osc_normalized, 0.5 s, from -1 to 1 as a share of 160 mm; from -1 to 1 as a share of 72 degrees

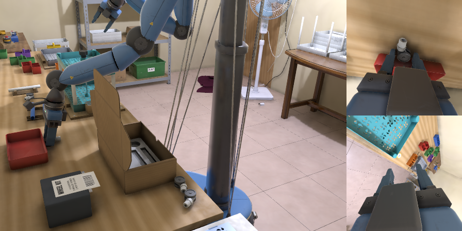R 470 -308 336, 57 -31 -76, 78 -8 62, 60. L 582 284 24, 23 11 -97, -43 90 0, 46. Base. Camera 175 1362 617, -4 -91 -42, -100 4 2

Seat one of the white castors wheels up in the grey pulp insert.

[0.000, 0.000, 0.000, 0.000, 0.000, 0.000, -0.28, 0.011, 0.001, -0.027, 0.007, 0.000, -0.007, 0.49, 0.000, 0.000, 0.000]
